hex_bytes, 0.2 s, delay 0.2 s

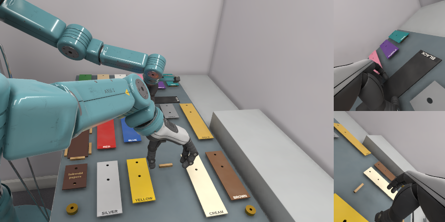R 45 408 424, 0 100 0, 97 0 24, 64, tips 15 7 125, 21 87 126, 4 87 125. L -20 499 883, 1 100 0, 25 0 -97, 32, tips 16 -15 111, 16 -79 112, 7 -44 68. Base. Camera 512, 5 52 85, 99 -10 0

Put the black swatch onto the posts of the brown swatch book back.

8008008008008008005388008008008008008008008008007FC8097C3800800800D628057F67F680980E7F58008007EC800800800
